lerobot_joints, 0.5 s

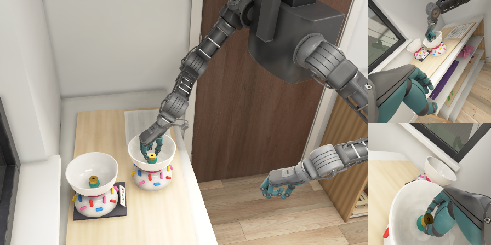R joints 38 5 -55 82 4 -78 54, 580 36 129, 0 0 -100, 100 0 0, 12, tips 9 26 125, 20 63 125, 7 45 70, -10 41 62. L joints -46 45 46 124 85 -72 -43, 320 448 212, 0 0 -100, -77 64 0, 30, tips 15 -25 124, 23 -69 126, 6 -69 125, -10 -40 66. Torso joints 458. Base. Camera 1007 1047 1183, -38 -68 -63, -89 45 4
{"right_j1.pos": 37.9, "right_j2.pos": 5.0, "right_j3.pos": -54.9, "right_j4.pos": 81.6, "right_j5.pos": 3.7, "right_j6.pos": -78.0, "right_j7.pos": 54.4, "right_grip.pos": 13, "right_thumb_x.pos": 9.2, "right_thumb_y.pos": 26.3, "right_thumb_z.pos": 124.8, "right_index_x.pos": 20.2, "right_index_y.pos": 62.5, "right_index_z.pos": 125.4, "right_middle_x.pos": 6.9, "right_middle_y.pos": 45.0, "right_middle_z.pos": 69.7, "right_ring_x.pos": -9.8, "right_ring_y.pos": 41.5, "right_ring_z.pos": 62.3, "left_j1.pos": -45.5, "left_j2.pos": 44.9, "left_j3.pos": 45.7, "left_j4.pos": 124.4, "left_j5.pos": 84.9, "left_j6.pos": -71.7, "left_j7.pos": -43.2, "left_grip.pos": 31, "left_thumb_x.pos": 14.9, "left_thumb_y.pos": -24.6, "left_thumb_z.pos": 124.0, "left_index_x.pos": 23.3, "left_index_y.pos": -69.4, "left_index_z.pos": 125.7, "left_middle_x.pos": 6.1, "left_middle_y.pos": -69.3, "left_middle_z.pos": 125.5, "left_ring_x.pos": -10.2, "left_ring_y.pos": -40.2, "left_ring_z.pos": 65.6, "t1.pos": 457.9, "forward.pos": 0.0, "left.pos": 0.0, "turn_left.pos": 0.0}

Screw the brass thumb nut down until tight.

{"right_j1.pos": 38.0, "right_j2.pos": 4.9, "right_j3.pos": -54.9, "right_j4.pos": 81.6, "right_j5.pos": 3.7, "right_j6.pos": -78.1, "right_j7.pos": 54.4, "right_grip.pos": 21, "right_thumb_x.pos": 13.3, "right_thumb_y.pos": 21.4, "right_thumb_z.pos": 124.5, "right_index_x.pos": 16.7, "right_index_y.pos": 68.3, "right_index_z.pos": 125.4, "right_middle_x.pos": 6.9, "right_middle_y.pos": 44.9, "right_middle_z.pos": 68.8, "right_ring_x.pos": -9.8, "right_ring_y.pos": 41.4, "right_ring_z.pos": 61.9, "left_j1.pos": -45.5, "left_j2.pos": 44.9, "left_j3.pos": 45.8, "left_j4.pos": 124.3, "left_j5.pos": 84.9, "left_j6.pos": -71.7, "left_j7.pos": -43.3, "left_grip.pos": 31, "left_thumb_x.pos": 15.0, "left_thumb_y.pos": -25.0, "left_thumb_z.pos": 124.0, "left_index_x.pos": 23.4, "left_index_y.pos": -70.0, "left_index_z.pos": 125.4, "left_middle_x.pos": 6.0, "left_middle_y.pos": -69.8, "left_middle_z.pos": 125.2, "left_ring_x.pos": -10.2, "left_ring_y.pos": -40.4, "left_ring_z.pos": 65.3, "t1.pos": 457.9, "forward.pos": 0.1, "left.pos": 0.0, "turn_left.pos": 0.0}
